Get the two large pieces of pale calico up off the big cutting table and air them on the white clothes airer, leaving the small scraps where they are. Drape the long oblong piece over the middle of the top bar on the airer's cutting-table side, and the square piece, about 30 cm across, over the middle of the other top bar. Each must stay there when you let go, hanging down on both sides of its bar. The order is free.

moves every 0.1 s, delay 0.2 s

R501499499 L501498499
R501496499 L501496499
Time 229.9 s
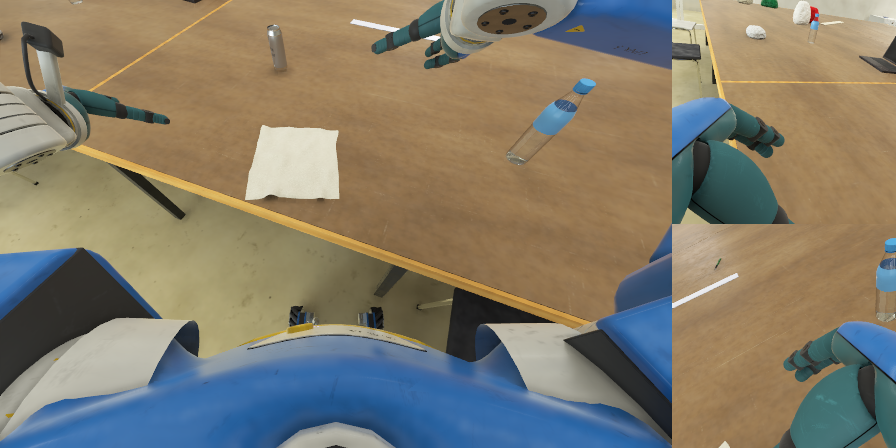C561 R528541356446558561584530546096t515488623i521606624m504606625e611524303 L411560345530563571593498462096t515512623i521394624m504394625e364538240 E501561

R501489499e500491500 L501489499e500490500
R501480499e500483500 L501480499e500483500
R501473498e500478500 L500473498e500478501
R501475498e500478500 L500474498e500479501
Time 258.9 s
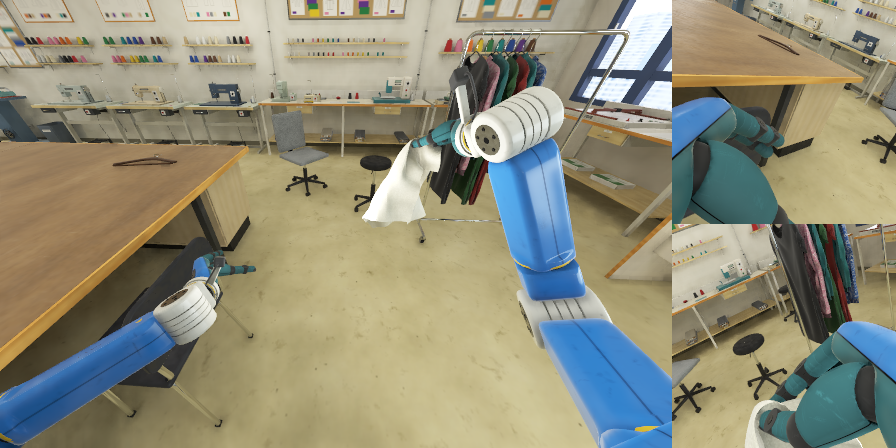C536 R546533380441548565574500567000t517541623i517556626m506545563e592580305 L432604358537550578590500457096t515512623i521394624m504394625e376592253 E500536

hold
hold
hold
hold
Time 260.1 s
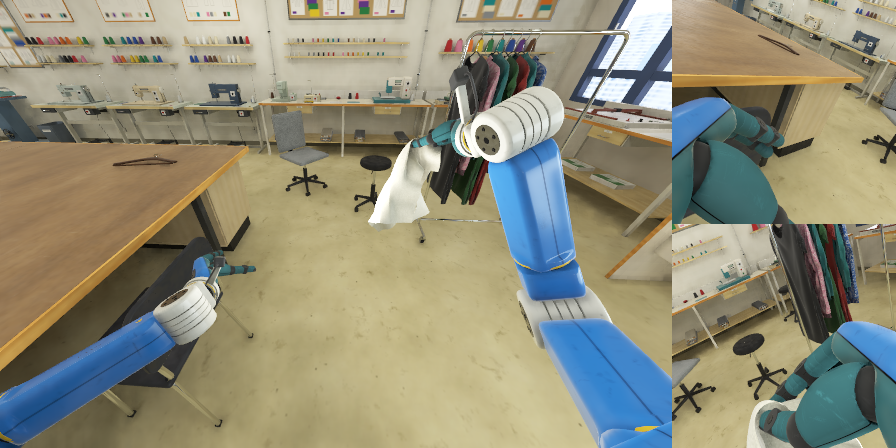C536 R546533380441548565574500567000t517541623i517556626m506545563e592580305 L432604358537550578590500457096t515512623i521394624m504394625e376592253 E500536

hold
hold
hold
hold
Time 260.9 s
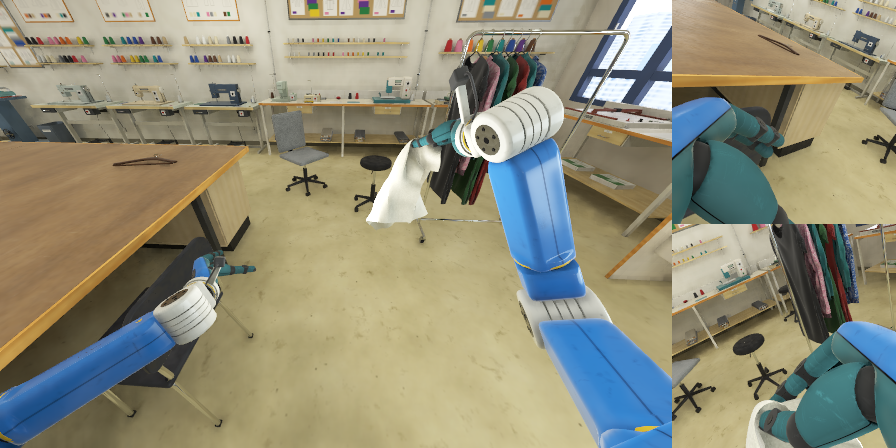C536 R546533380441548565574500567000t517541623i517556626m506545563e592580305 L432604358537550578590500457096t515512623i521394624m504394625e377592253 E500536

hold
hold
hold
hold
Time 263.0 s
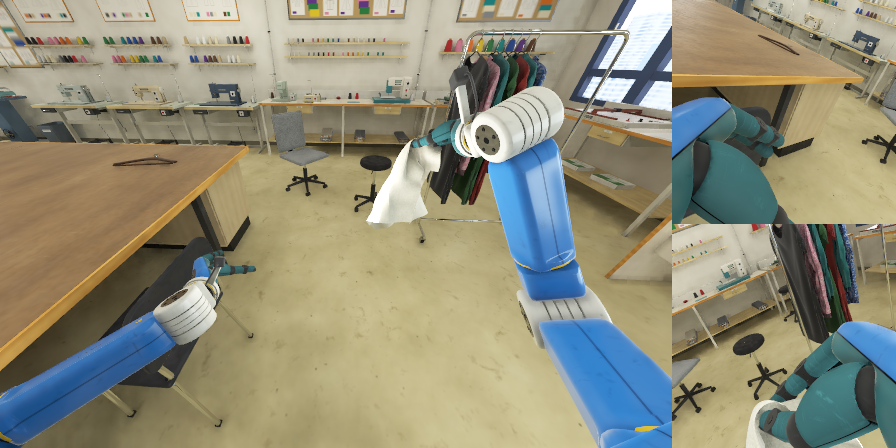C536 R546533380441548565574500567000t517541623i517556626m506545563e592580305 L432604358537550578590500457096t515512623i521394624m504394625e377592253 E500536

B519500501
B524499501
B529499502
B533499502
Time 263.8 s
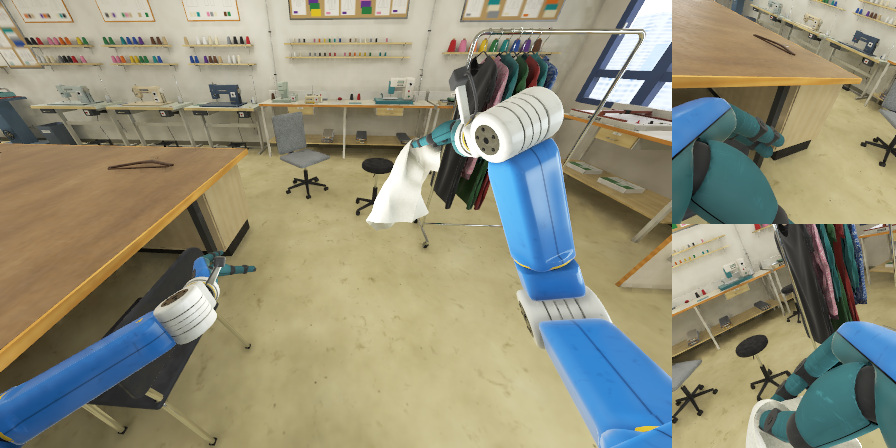C536 R546533380441548565574500567000t517541623i517556626m506545563e592580305 L432604358537550578590500457096t515512623i521394624m504394625e376592254 E500536

B553499503
B556499503
B560499503
B562499503
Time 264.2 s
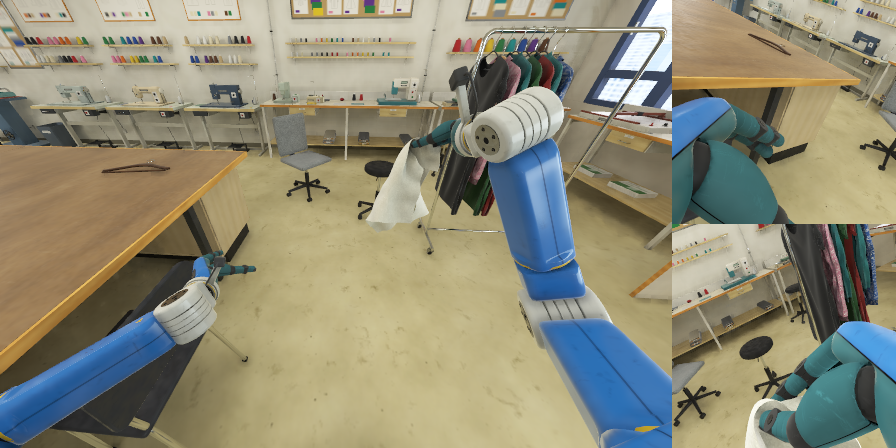C536 R546533380441548565574500567000t517541623i517556626m506545563e592580305 L432604358537550578590500457096t515512623i521394624m504394625e376592254 E500536

B567499504
B568499504
B571499504
B573499504
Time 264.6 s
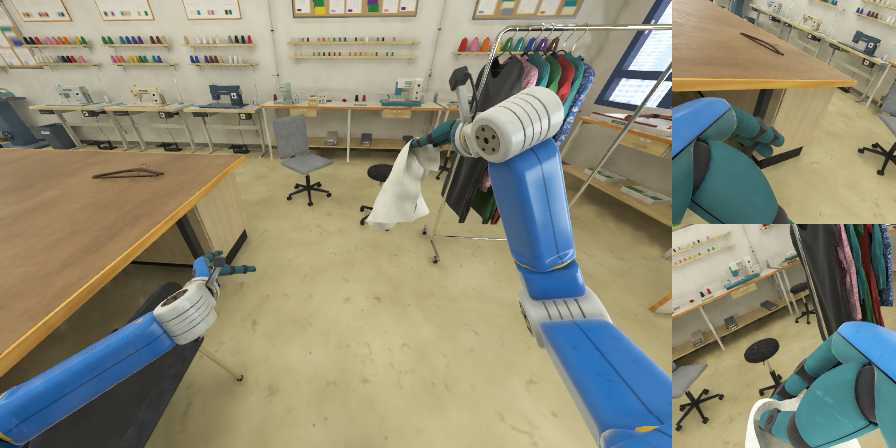C536 R546533380441548565574500567000t517541623i517556625m506545563e592580305 L432604358537550578590500457096t515512623i521394624m504394625e377592254 E500536

B575499505
B576499505
B578499504
B578499504
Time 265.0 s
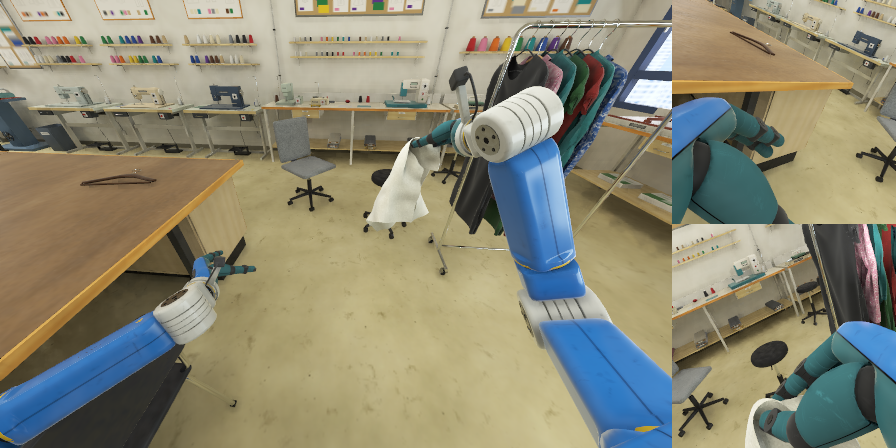C536 R546533380441548565574500567000t517541623i517556625m506545563e592580305 L432604358537550578590500457096t515512623i521394624m504394625e376592254 E500536

B579499504
B579499504
B580499505
B579499505
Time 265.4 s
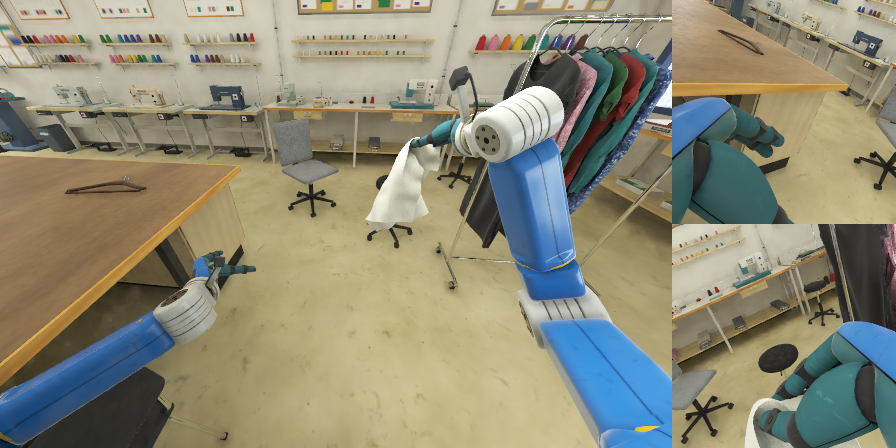C536 R546533380441548565574500567000t517541623i517556625m506545563e592580304 L432604358537550578590500457096t515512623i521394624m504394625e376592253 E500536

B579499505
B578499504
B577499504
B575499504
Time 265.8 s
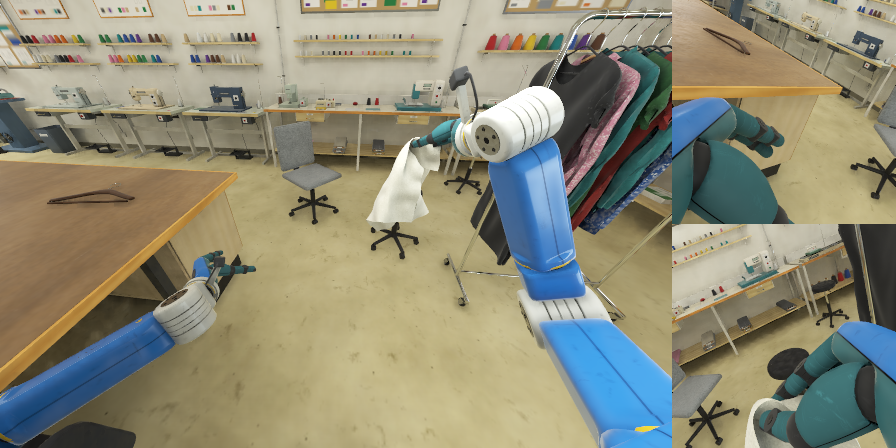C536 R546533380441548565574500567000t517541623i517556625m506545563e592580304 L432604358537550578590500457096t515512623i521394624m504394625e376592253 E500536

B574499504
B572499504
B569499504
B566499504
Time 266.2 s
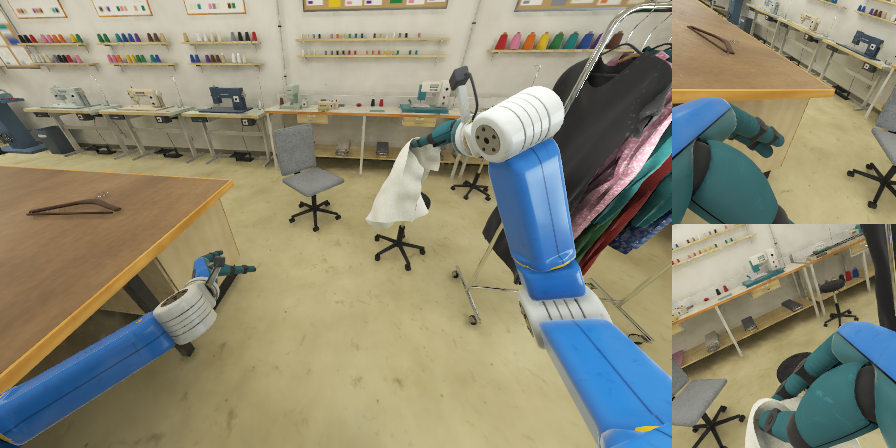C536 R546533380441548565574500567000t517541623i517556625m506545563e592580305 L432604358537550578590500457096t515512623i521394624m504394625e376592253 E500536

B564499504
B562499504
B558499503
B554499503
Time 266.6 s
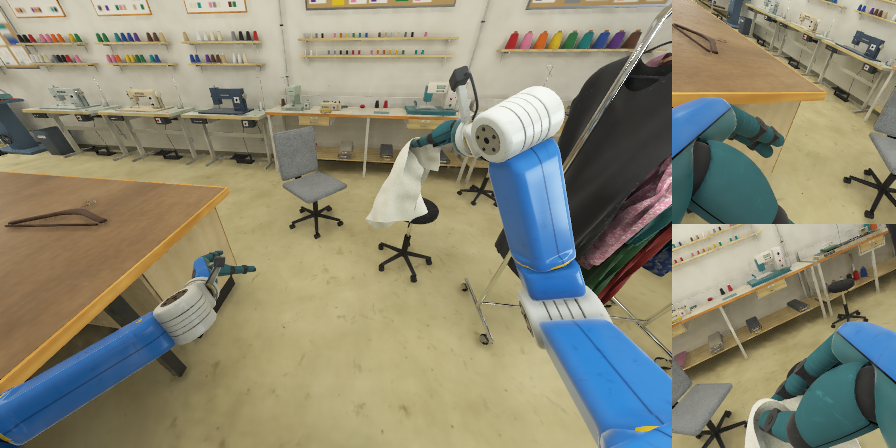C536 R546533380441548565574500567000t517541623i517556625m506545563e592580305 L432604358537550578590500457096t515512623i521394624m504394625e376592253 E500536

B551499503
B547499503
B544500502
B539500502
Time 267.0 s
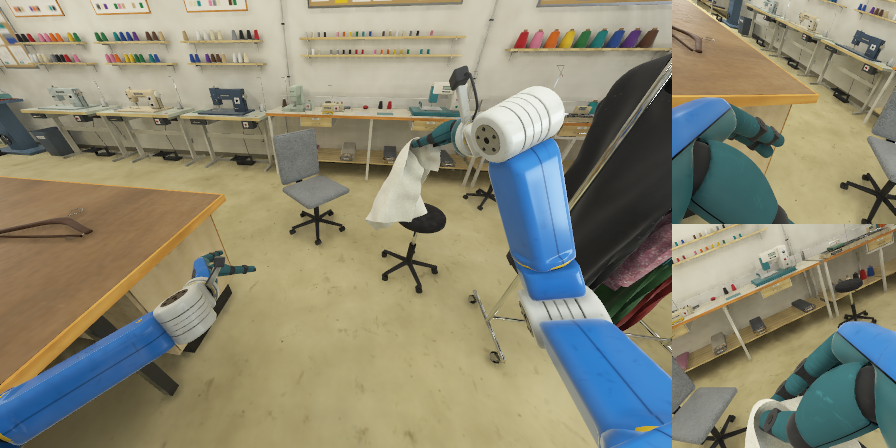C536 R546533380441548565574500567000t517541623i517556625m506545563e592580304 L432604358537550578590500457096t515512623i521394624m504394625e376592253 E500536

B534500502
B530499502
B526499501
B521499501
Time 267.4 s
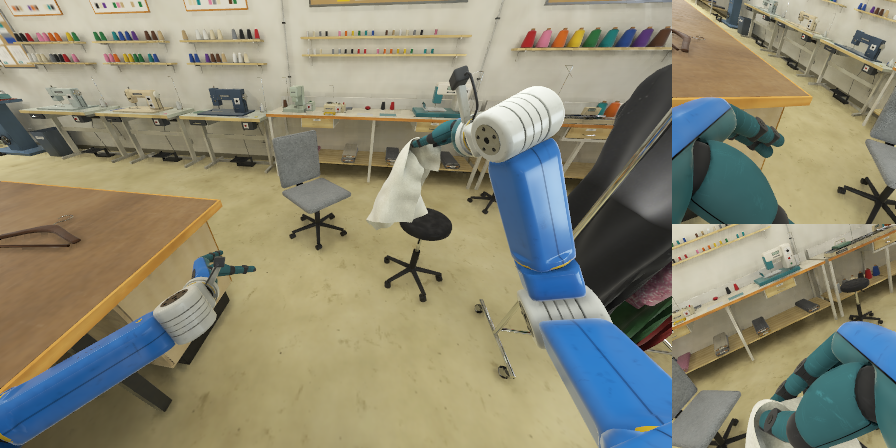C536 R546533380441548564574500567000t517541623i517556625m506545563e592580304 L432604358537550578590500457096t515512623i521394624m504394625e376592253 E500536

B516500501
B511500501
B507500500
hold
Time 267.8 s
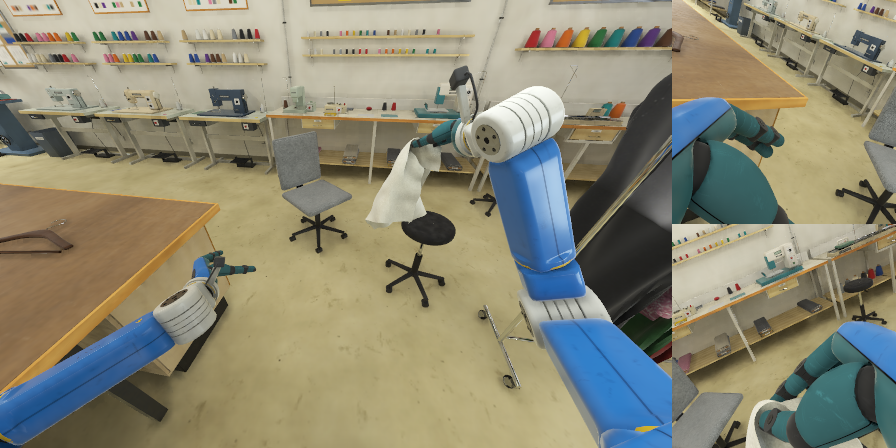C536 R546533380441548565574500567000t517541623i517556625m506545563e592580304 L432604358537550578590500457096t515512623i521394624m504394625e376592253 E500536

B505499502
B510498504
B516497506
B522496507
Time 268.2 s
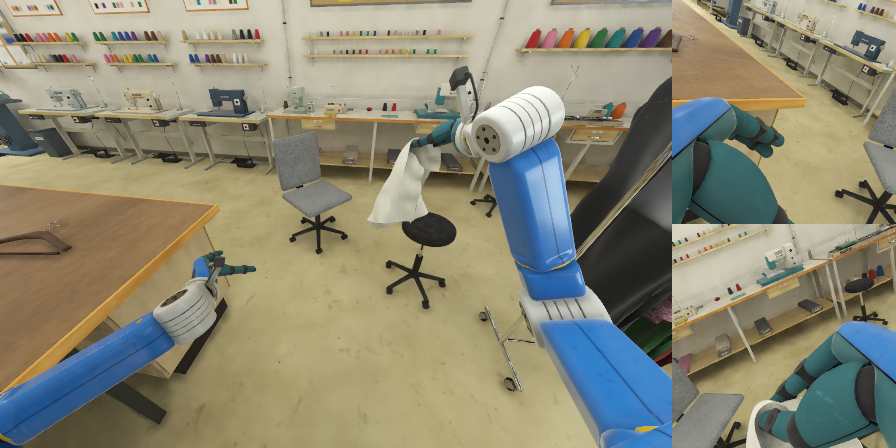C536 R546533380441548565574500567000t517541623i517556625m506545563e592580305 L432604358537550578590500457096t515512623i521394624m504394625e377592254 E500536

B529495509
B535494511
B540493514
B545492515
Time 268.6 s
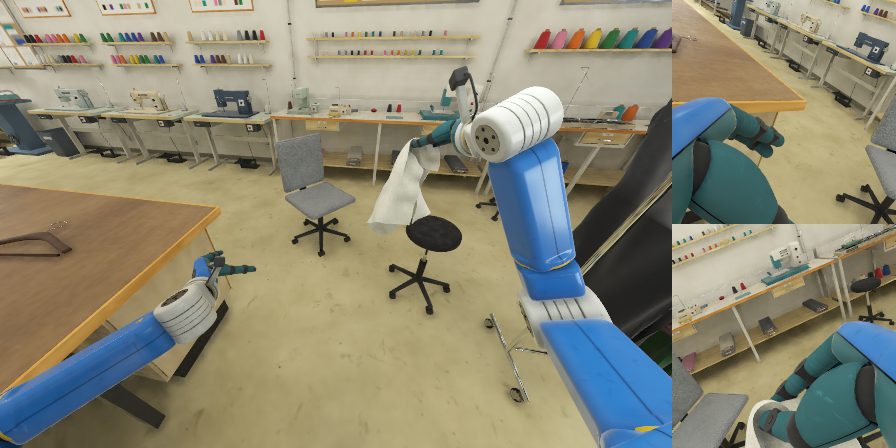C536 R546533380441548565574500567000t517541623i517556625m506545563e592580305 L432604358538550578590500457096t515512623i521394624m504394625e377592254 E500536

B550491517
B555490518
B559489520
B563489521
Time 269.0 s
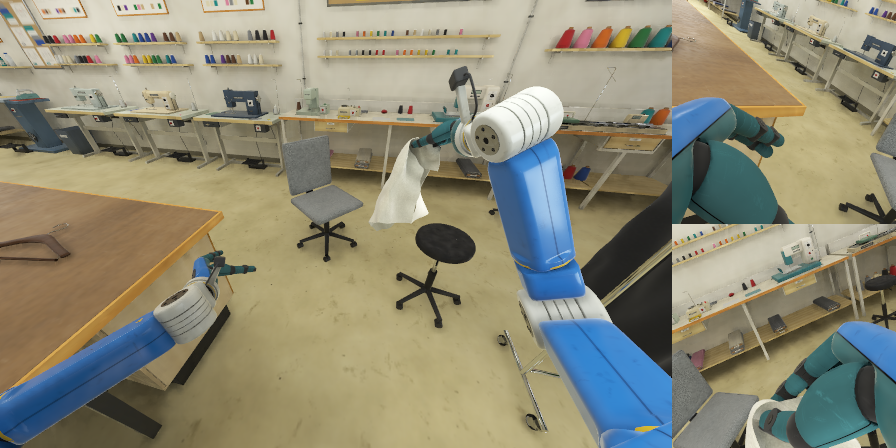C536 R546533380441548565574500567000t517541623i517556625m506545563e592580305 L432604358537550578590500457096t515512623i521394624m504394625e377592254 E500536

B566489522
B569489523
B572488524
B574487524
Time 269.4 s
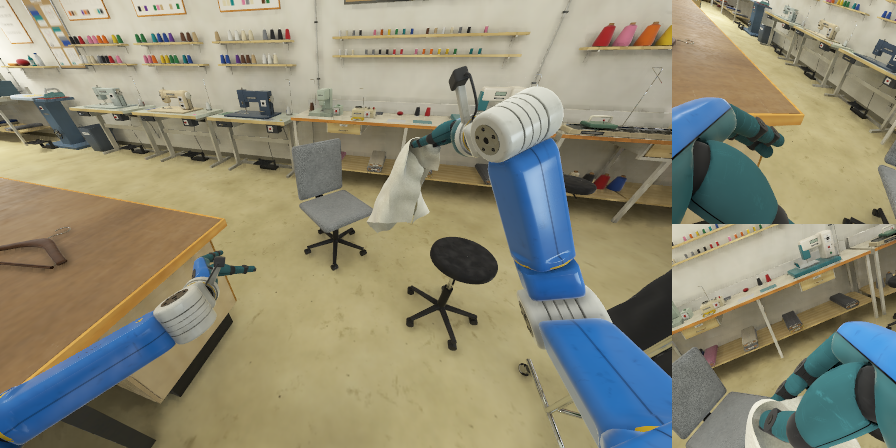C536 R546533380441548565574500567000t517541623i517556625m506545563e592580305 L432604358537550578590500457096t515512623i521394624m504394625e376592254 E500536

B575487525
B577487525
B576487525
B577487526
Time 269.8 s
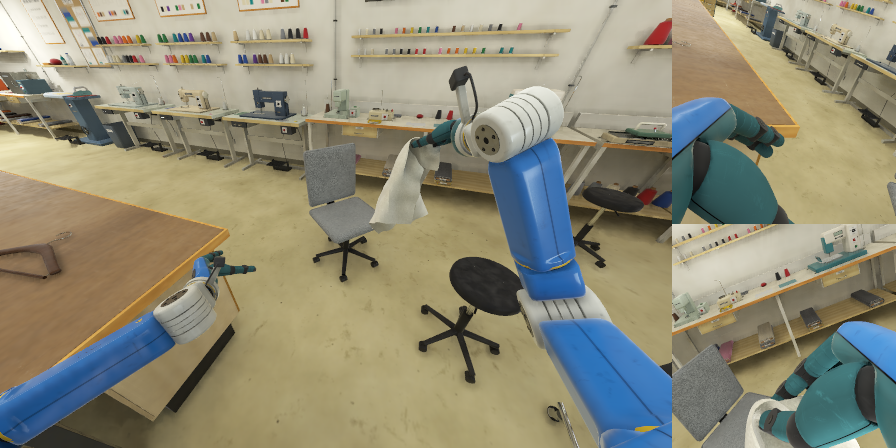C536 R546533380441548565574500567000t517541623i517556625m506545563e592580305 L432604358537550578590500457096t515512623i521394624m504394625e376592254 E500536

B575488525
B575488525
B572488524
B570488523
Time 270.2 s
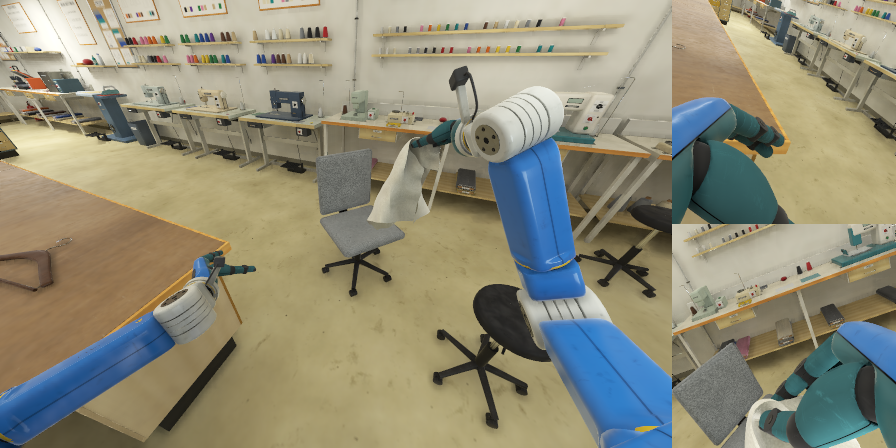C536 R546533380441548565574500567000t517541623i517556625m506545563e592580305 L431604358537550578590500457096t515512623i521394624m504394625e376592253 E500536

B569488523
B565488522
B561489520
B557490519
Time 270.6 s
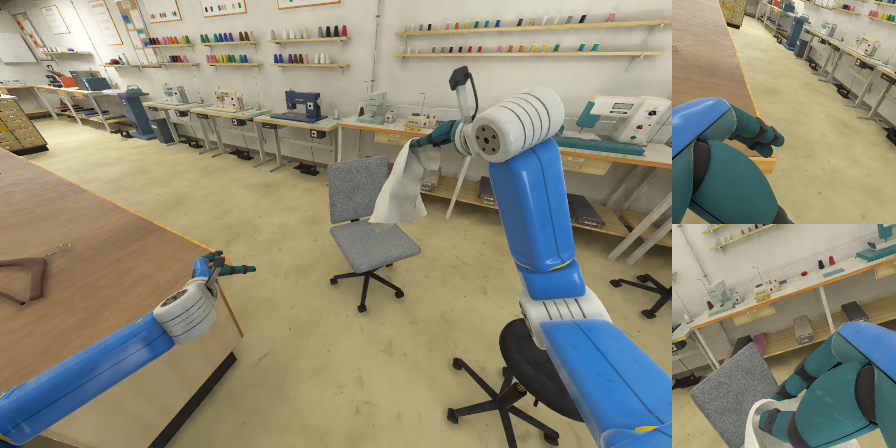C536 R546533380441548565574500567000t517541623i517556625m506545563e592580305 L432604358537550578590500457096t515512623i521394624m504394625e376592253 E500536

B553491518
B548492516
B543493514
B538493513
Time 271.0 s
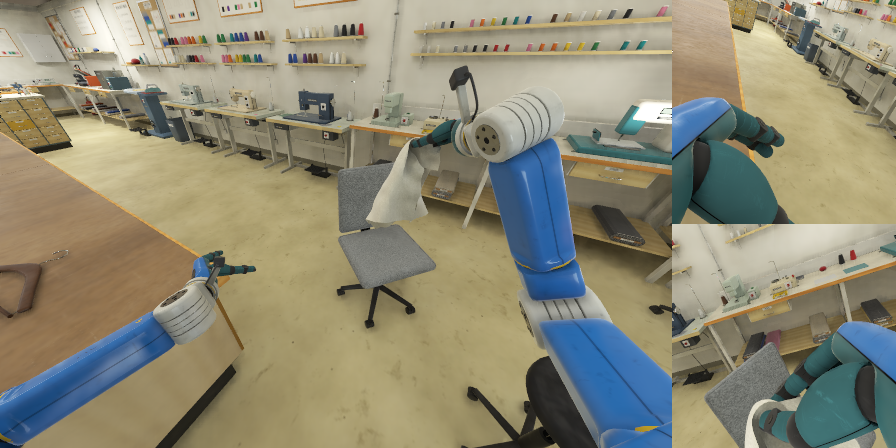C536 R546533380441548565574500567000t517541624i517556625m506545563e592580304 L431604358537550578590500457096t515512623i521394624m504394625e376592253 E500536

B531494511
B525495508
B520496506
B514497505
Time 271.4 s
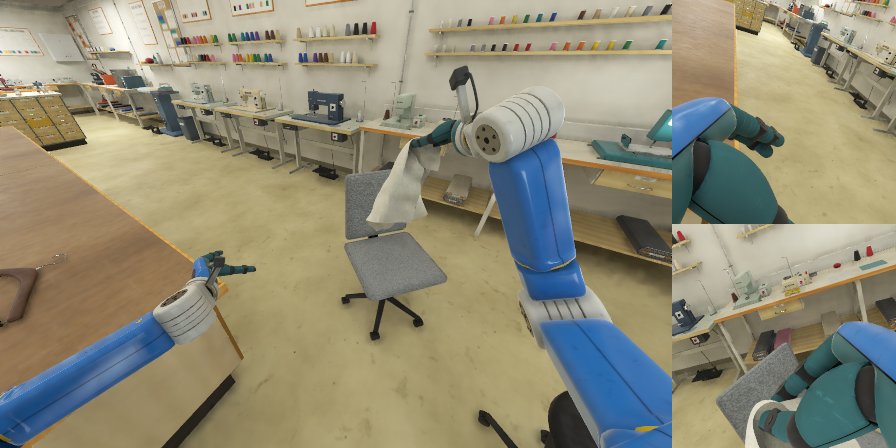C536 R546533380441549564574501567000t517541624i517556625m506545563e592580304 L432604357537550578590500457096t515512623i521394624m504394625e376591252 E500536

B508499503
hold
hold
hold
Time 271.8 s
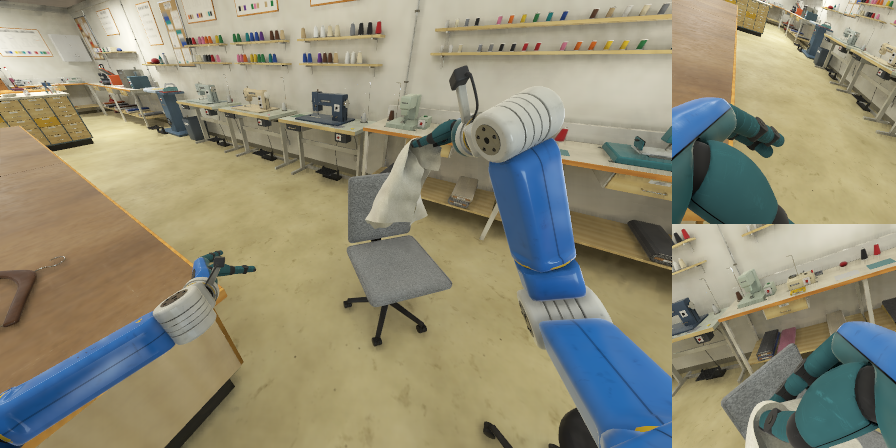C536 R546533380441548565574501567000t517541624i517556625m506545563e592580304 L432604357537550578590500457096t515512623i521394624m504394625e376592252 E500536

hold
hold
hold
hold
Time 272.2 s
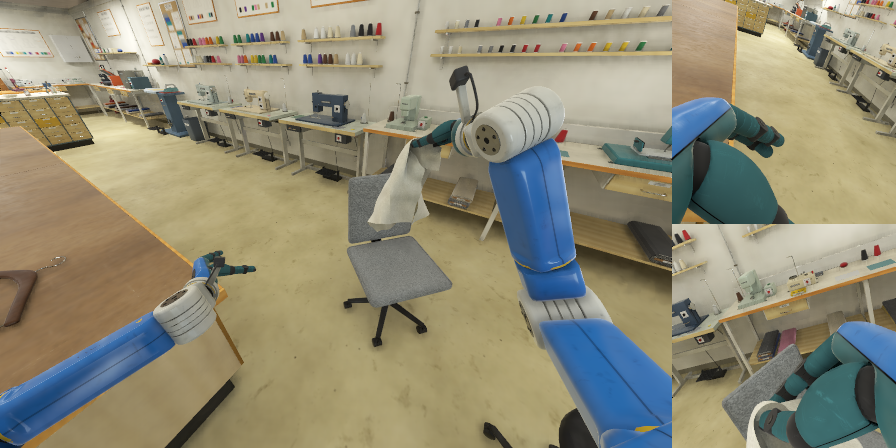C536 R546533380441548565574500567000t517541624i517556625m506545563e592580305 L432604358537550578590500457096t515512623i521394624m504394625e377592254 E500536

hold
hold
hold
hold
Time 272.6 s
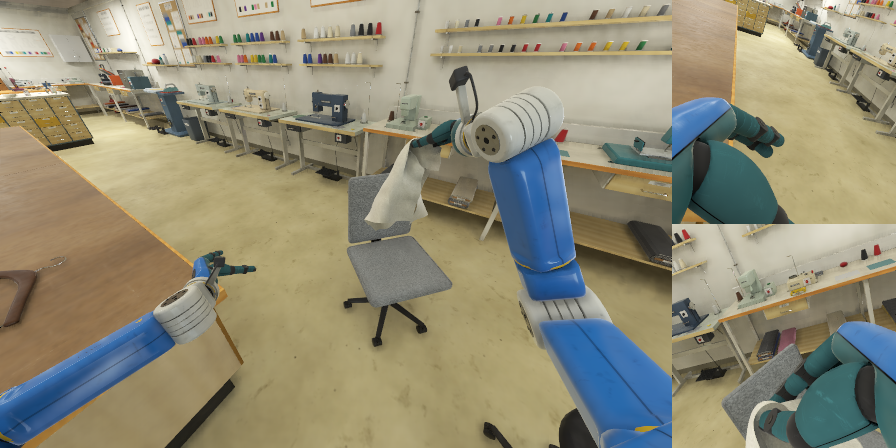C536 R546533380441548565574500567000t517541624i517556625m506545563e592580305 L432604358537550578590500457096t515512623i521394624m504394625e377592253 E500536

hold
hold
hold
hold
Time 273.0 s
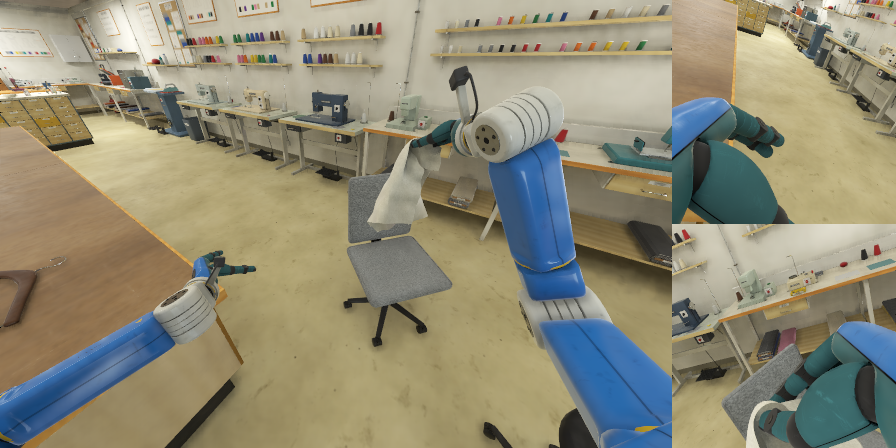C536 R546533380441548565574500567000t517541624i517556625m506545563e592580305 L432604358537550578590500457096t515512623i521394624m504394625e376592253 E500536

hold
hold
hold
hold
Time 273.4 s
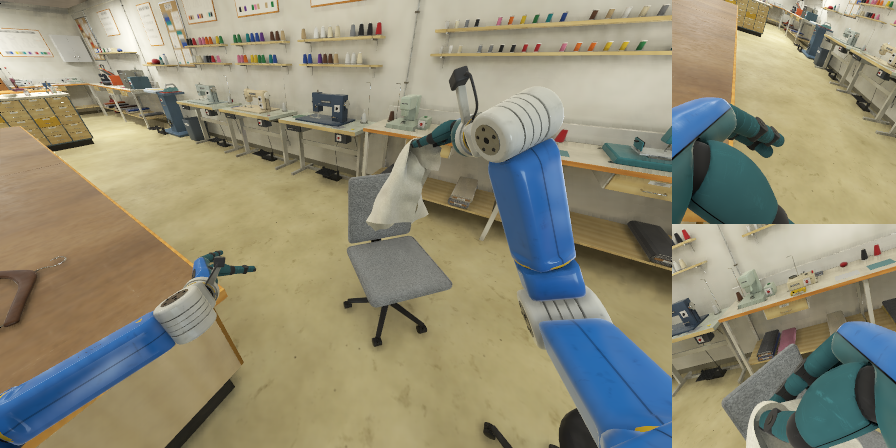C536 R546533380441548565574500567000t517541624i517556625m506545563e592580305 L432604358537550578590500457096t515512623i521394624m504394625e377592253 E500536

hold
hold
hold
hold
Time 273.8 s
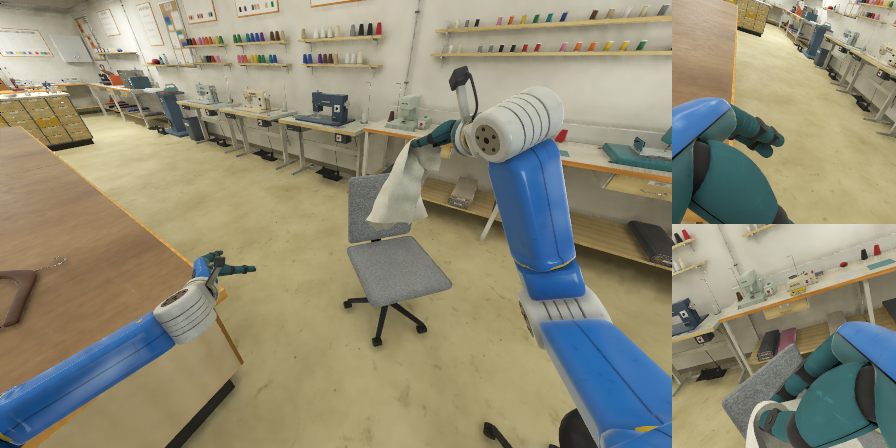C536 R546533380441548565574500567000t517541624i517556625m506545563e592580305 L432604358537550578590500457096t515512623i521394624m504394625e377592253 E500536

hold
hold
hold
hold
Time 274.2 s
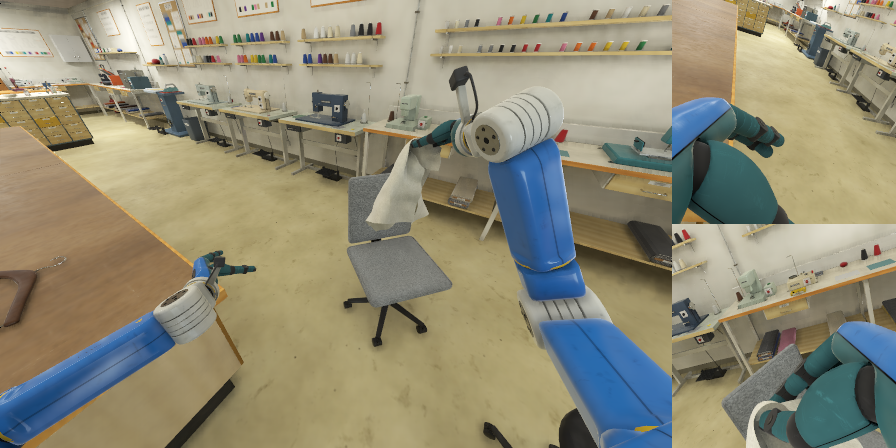C536 R546533380441548565574500567000t517541624i517556625m506545563e592580305 L432604358537550578590500457096t515512623i521394624m504394625e377592253 E500536

hold
hold
hold
hold
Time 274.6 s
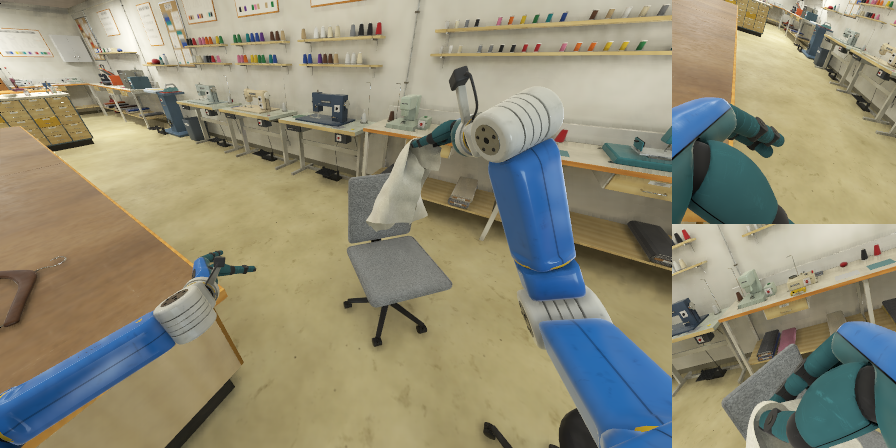C536 R546533380441548565574500567000t517541624i517556625m506545563e592580305 L432604358537550578590500457096t515512623i521394624m504394625e377592253 E500536

hold
hold
hold
hold
hold
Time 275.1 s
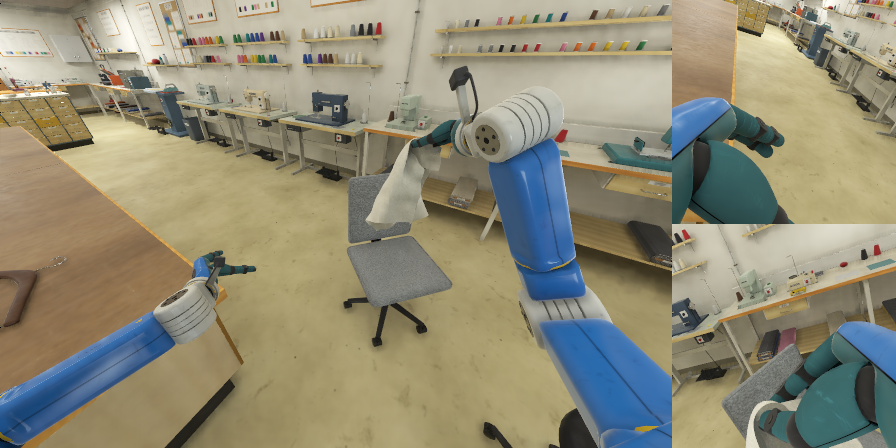C536 R546533380441548565574500567000t517541624i517556625m506545563e592580305 L432604358537550578590500457096t515512623i521394624m504394625e377592253 E500536

hold
hold
hold
B503500501
B510499505
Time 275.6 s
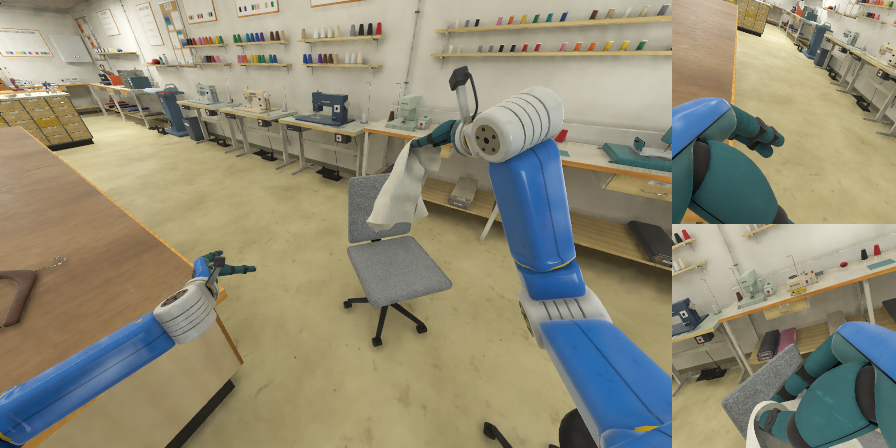C536 R546533380441548565574500567000t517541624i517556625m506545563e592580305 L432604358537550578590500457096t515512623i521394624m504394625e377592253 E500536

B518498509
B527497512
B535496516
B543495520
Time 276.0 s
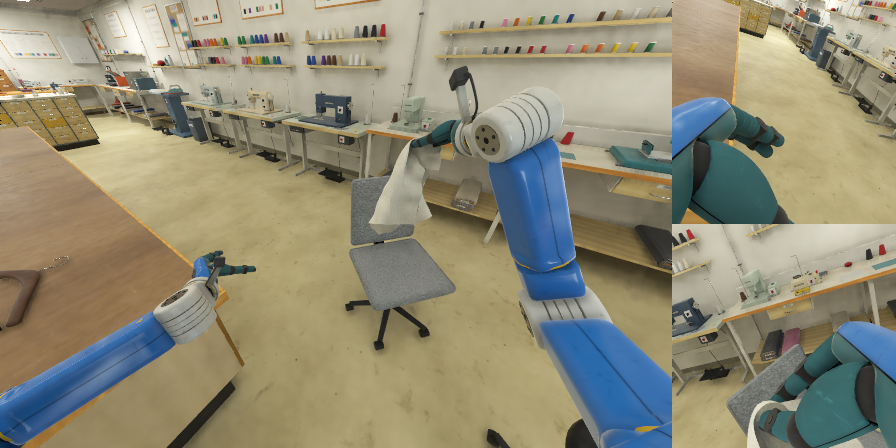C536 R546533380441548565574500567000t517541624i517556625m506545563e592580304 L432603358537550578590500457096t515512623i521394624m504394625e377592254 E500536

B549495523
B556494526
B561494528
B565494530
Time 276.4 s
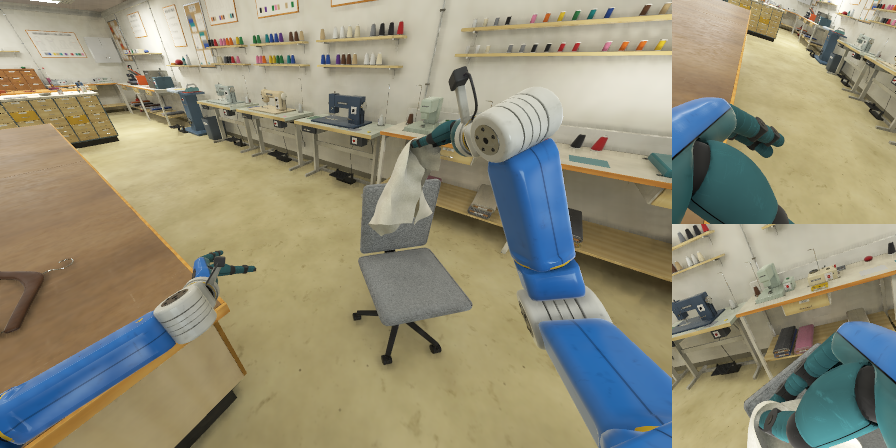C536 R546533380441548565574500567000t517541624i517556625m506545563e592580302 L432604358537550578590500457096t515512623i521394624m504394625e376592252 E500536

B569494532
B573493534
B573493534
B575493535
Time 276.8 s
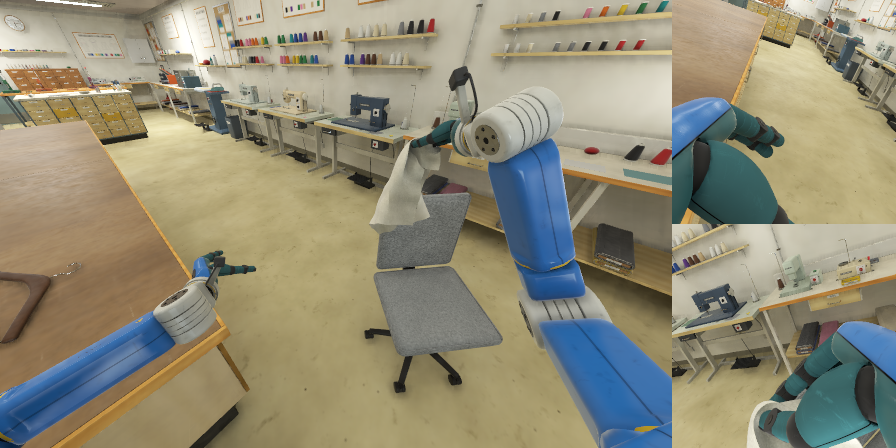C536 R546533380441548565574500567000t517541624i517556625m506545563e592580300 L432604358537550578590500457096t515512623i521394624m504394625e376592251 E500536

B574493535
B574494534
B572494533
B568494531
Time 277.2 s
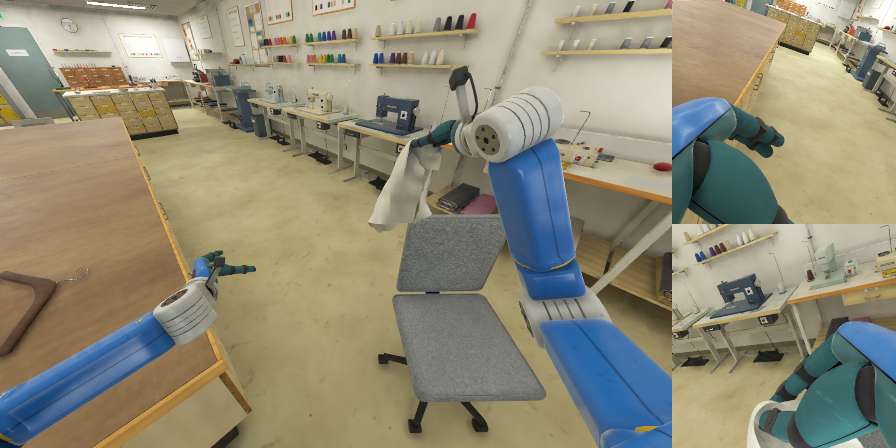C536 R546533380441548565574500567000t517541624i517556625m506545563e592580299 L431604358537550578590500457096t515512623i521394624m504394625e376592251 E500536

B563493530
B558494527
B553495525
B546496522
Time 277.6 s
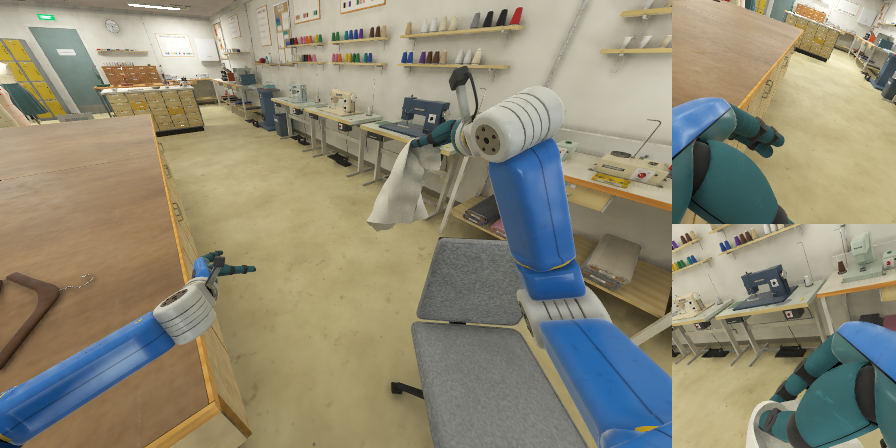C536 R546533380441549564574501567000t517541624i517556625m506545563e592580300 L432604357537550578590500457096t515512623i521394624m504394625e376592251 E500536

B538496518
B531496514
B524497511
B514498507
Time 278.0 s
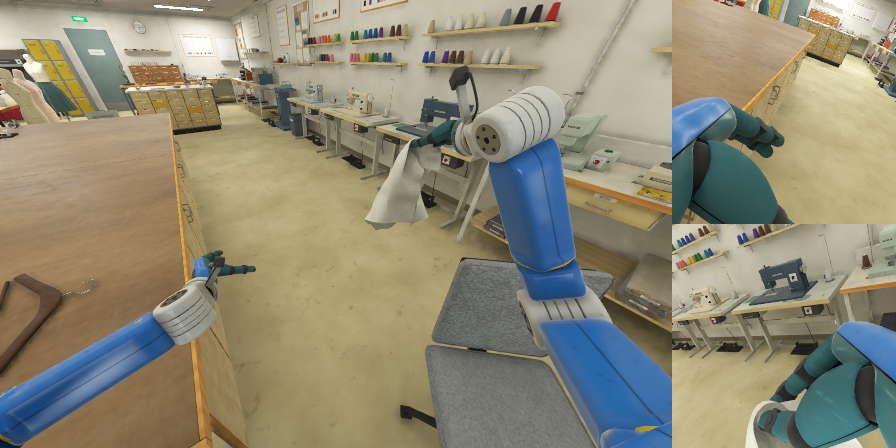C536 R546533380441549564574501567000t517541624i517555625m506545563e592580301 L432604357537550578590500457096t515512623i521394624m504394625e376591251 E500536

B506500503
B504500501
B508500502
B515500504
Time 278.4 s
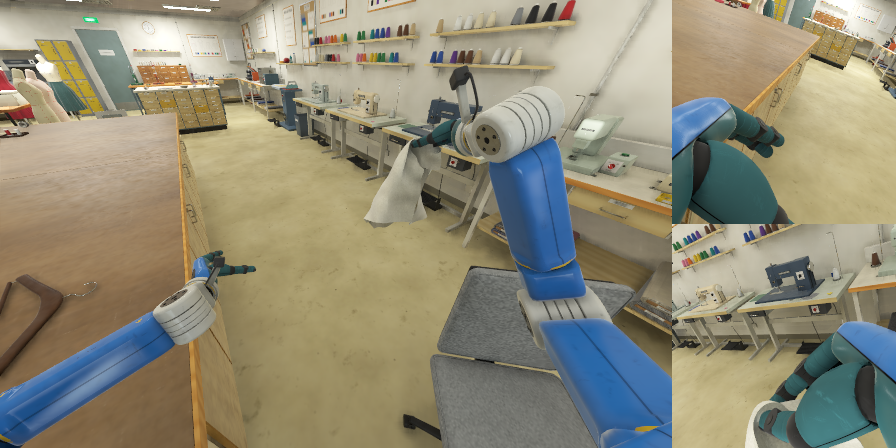C536 R546533380441548565574501567000t517541624i517555625m506545563e592580304 L431604357537550578590500457096t515512623i521394624m504394625e376591252 E500536

B522500505
B528500506
B534500508
B541501509
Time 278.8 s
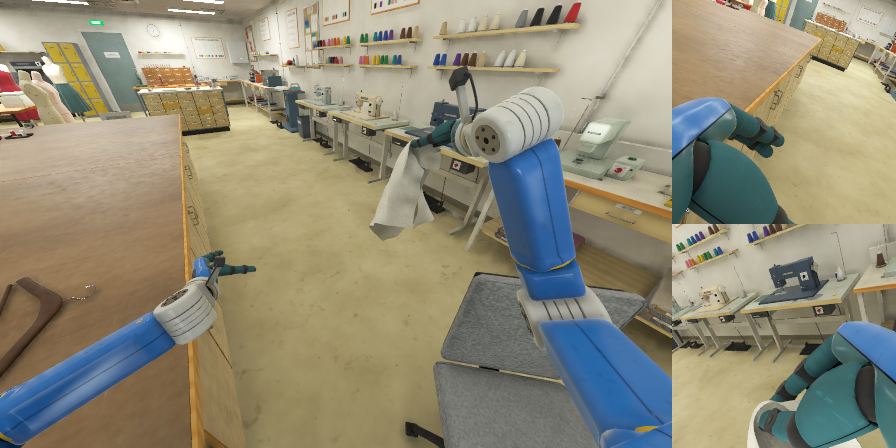C536 R546533380441548565574500567000t517541624i517555625m506545563e592580304 L432604358537550578590500457096t515512623i521394624m504394625e377592253 E500536

B547501510
B551500512
B555500513
B561501514
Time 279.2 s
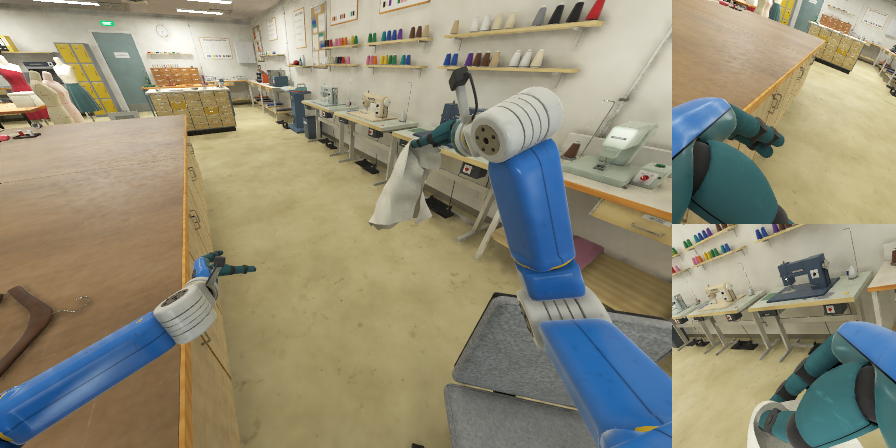C536 R546533380441548565574500567000t517541624i517555625m506545563e592580302 L432604358537550578590500457096t515512623i521394624m504394625e377592252 E500536

B565501515
B568501516
B570501516
B573501516
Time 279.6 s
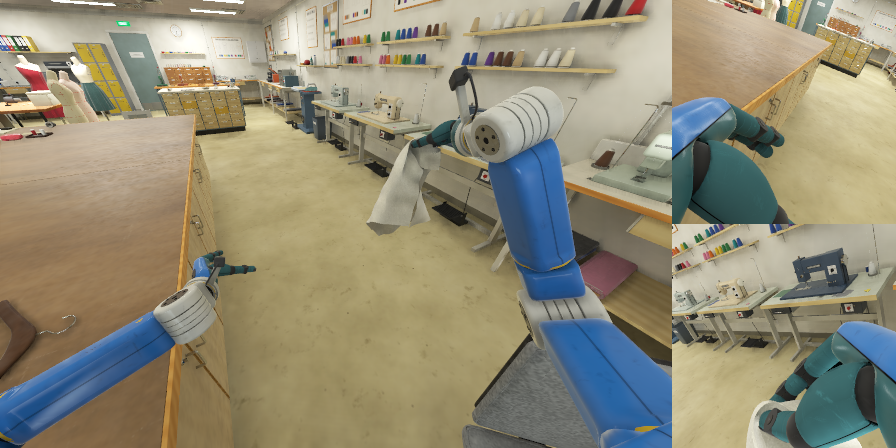C536 R546533380441548565574500567000t517541624i517555625m506545563e592580301 L432604358537550578590500457096t515512623i521394624m504394625e376592251 E500536

B575501517
B577501518
B577501518
B577501518
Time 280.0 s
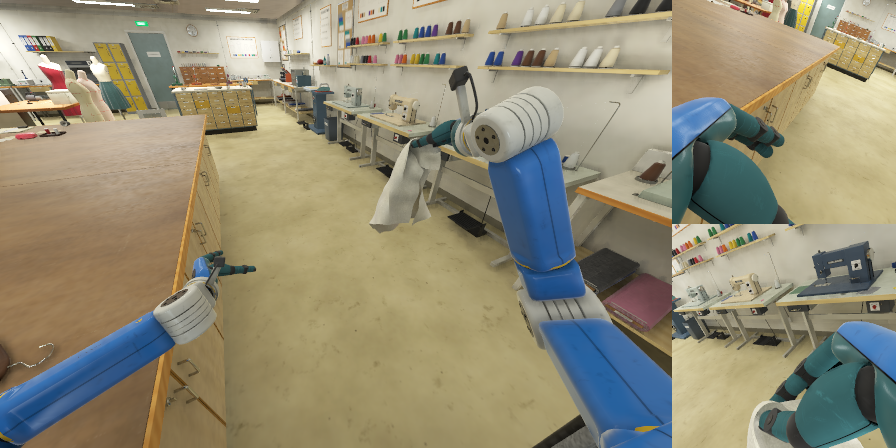C536 R546533380441548565574500567000t517541624i517555625m506545563e592580300 L432604358537550578590500457096t515512623i521394624m504394625e377592250 E500536

B577501518
B575501517
B574501516
B572501516
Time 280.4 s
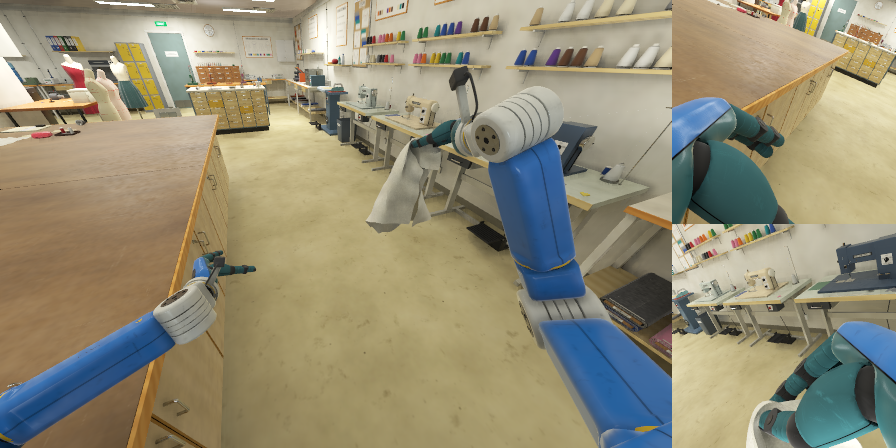C536 R546533380441548565574500567000t517541624i517555625m506545563e592580300 L432604358537550578590500457096t515512623i521394624m504394625e377592250 E500536

B569501516
B565501515
B562501514
B559501514
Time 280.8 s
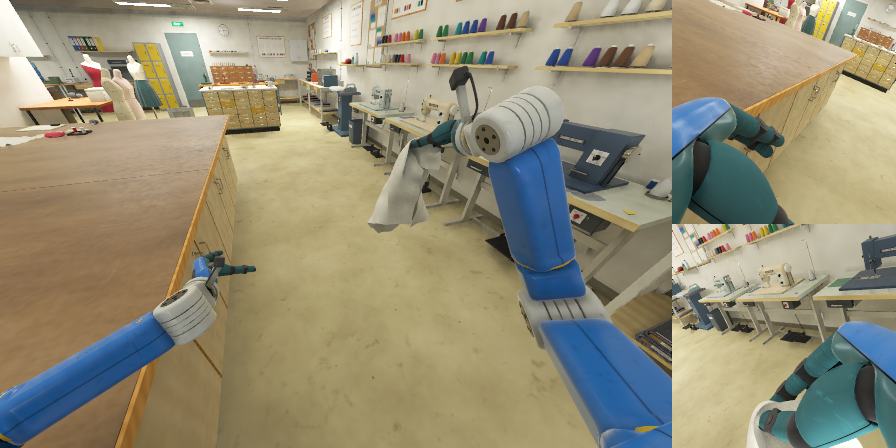C536 R546533380441548565574501567000t517541624i517555625m506545563e592580300 L432604358537550578590500457096t515512623i521394624m504394625e376592250 E500536

B553501513
B548500511
B543500510
B538500508
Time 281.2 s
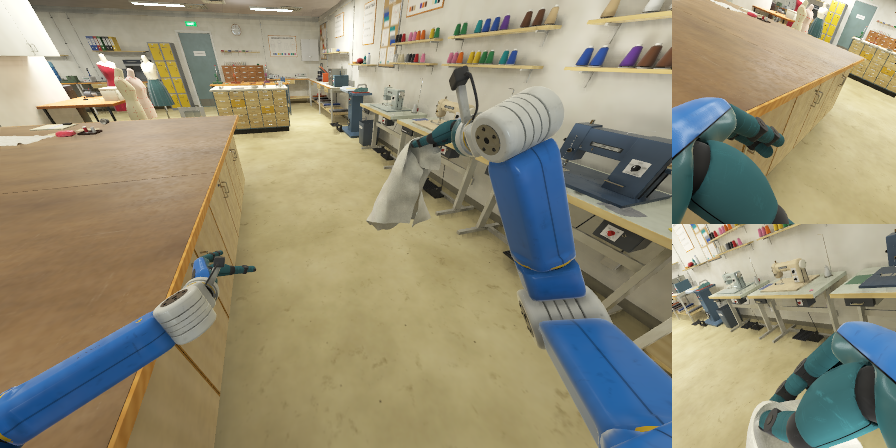C536 R546533380441549564574501567000t517541624i517555625m506545563e592580301 L432604357537550578590500457096t515512623i521394624m504394625e377592250 E500536

B531501507
B524500506
B518500505
B512500503
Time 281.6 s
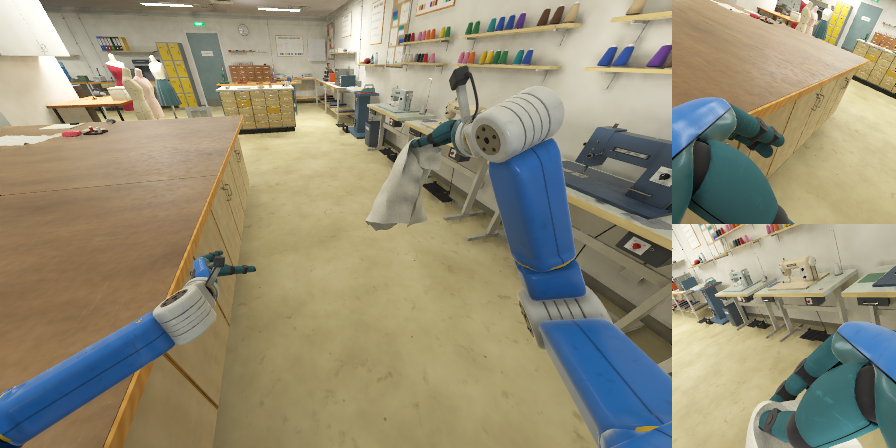C536 R546533380441548564574501567000t517541624i517555625m506545563e592580302 L432604357537550578590500457096t515512623i521394624m504394625e376591251 E500536

B506500501
B503500500
B504500500
B508500500
